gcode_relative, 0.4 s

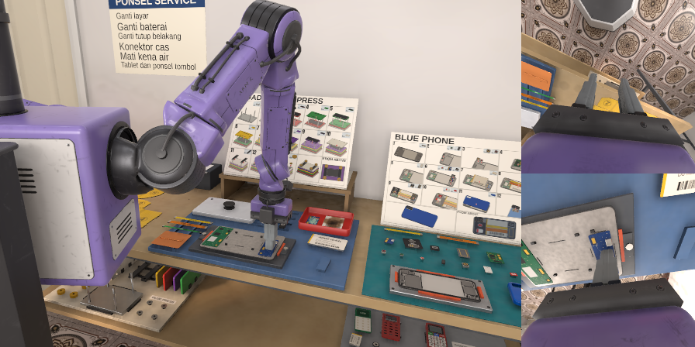R 358 -410 43, 1 0 -100, -30 -95 0, 0. L 325 74 141, 0 0 -100, 0 100 0, 40. Camera -515 -399 527, 95 2 -32, 2 -100 1

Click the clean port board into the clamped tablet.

T1 G91 G1 X-0.5 Y-0.3 Z-4.8
T2 G91 G1 X0.0 Y0.1 Z0.0
